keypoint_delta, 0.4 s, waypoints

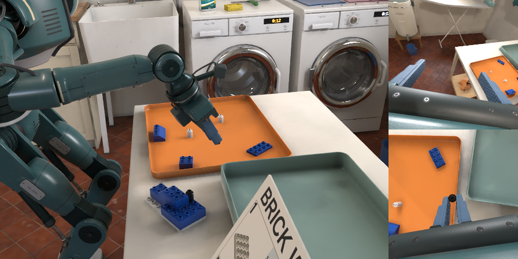R 23 410 764, 43 88 20, 44 -1 -90, 14. L -98 132 1437, 83 50 -26, -32 4 -94, 110. Base. Camera 510, -2 46 89, 100 5 0

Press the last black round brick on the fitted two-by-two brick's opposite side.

R426501359491500505485501533 L500500500500500500500500500 B500500500
